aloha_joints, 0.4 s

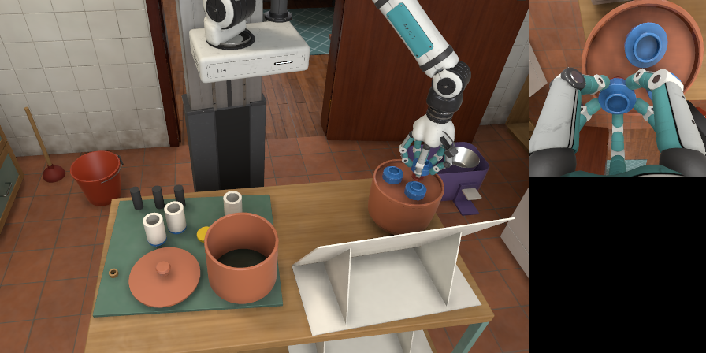R joints -40 49 81 0 50 -166, 543 407 179, 0 0 -100, -90 -44 0, 46, tips 0 -31 146, 29 -9 146, 18 25 146, -18 25 146, -30 -10 146. Torso joints 855. Base. Camera 1265 -246 922, -71 21 -67, 28 96 1
[-0.699, 0.861, 1.410, -0.002, 0.867, -2.894, 0.29, 0.000, -0.031, 0.146, 0.029, -0.009, 0.146, 0.018, 0.025, 0.146, -0.018, 0.025, 0.146, -0.030, -0.010, 0.146, 0.855, 0.000, 0.000, 0.000]

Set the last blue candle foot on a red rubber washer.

[-0.700, 0.883, 1.409, -0.002, 0.846, -2.893, 0.20, 0.000, -0.022, 0.142, 0.015, -0.005, 0.140, 0.009, 0.013, 0.140, -0.011, 0.014, 0.141, -0.016, -0.005, 0.140, 0.855, 0.000, 0.000, 0.000]
